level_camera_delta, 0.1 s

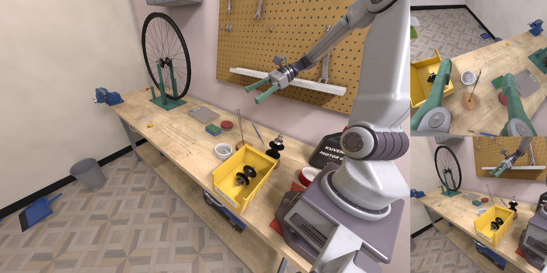R 196 221 556, -84 54 -8, -9 0 100, 100. Camera 558, 0 62 78, 100 0 0

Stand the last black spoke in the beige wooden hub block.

done
